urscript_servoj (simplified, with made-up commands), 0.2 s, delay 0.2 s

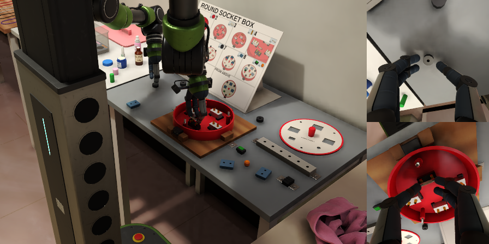R joints -47 2 75 -16 -110 -27, 320 -4 60, 1 5 -100, 29 95 5, 25, tips 0 -22 145, 12 22 147, -12 19 146. L joints 24 3 70 21 -102 36, 393 324 39, 3 6 -100, -49 -87 -7, 33, tips 0 26 146, 12 -24 147, -12 -24 147. Torso joints 816. Base. Camera -493 -922 836, 53 65 -55, 77 -63 1
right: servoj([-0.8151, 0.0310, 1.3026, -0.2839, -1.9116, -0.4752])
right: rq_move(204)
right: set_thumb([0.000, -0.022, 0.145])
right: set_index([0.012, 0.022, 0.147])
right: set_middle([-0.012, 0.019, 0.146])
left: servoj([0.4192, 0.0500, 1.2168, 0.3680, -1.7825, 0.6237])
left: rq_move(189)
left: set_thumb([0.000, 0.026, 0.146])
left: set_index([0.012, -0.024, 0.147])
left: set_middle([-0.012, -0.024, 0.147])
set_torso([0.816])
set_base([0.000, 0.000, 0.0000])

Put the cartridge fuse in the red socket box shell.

right: servoj([-0.8160, 0.0365, 1.2792, -0.2818, -1.8949, -0.4697])
right: rq_move(234)
right: set_thumb([0.000, -0.018, 0.144])
right: set_index([0.012, 0.016, 0.145])
right: set_middle([-0.012, 0.018, 0.146])
left: set_thumb([0.000, 0.026, 0.145])
